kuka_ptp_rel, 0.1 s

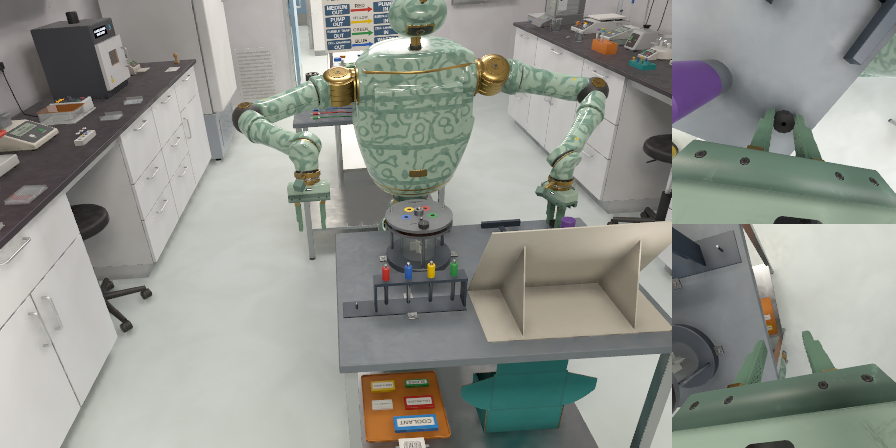R joints 80 69 -79 111 101 -93 71, 480 -348 146, 20 0 -98, 0 -100 0, 50. L joints 53 78 -77 118 88 -79 -8, 346 385 17, 0 1 -100, -96 -29 0, 27. Torso joints 312. Base. Camera 1685 -284 821, -87 0 -49, 4 100 -7

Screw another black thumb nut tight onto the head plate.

R: PTP_REL {A1 0.00, A2 -0.08, A3 -0.01, A4 -0.10, A5 0.01, A6 -0.02, A7 -0.01}
L: PTP_REL {A1 1.32, A2 -0.86, A3 0.66, A4 1.41, A5 1.69, A6 -3.07, A7 5.31}
L: GRIP(0.0)
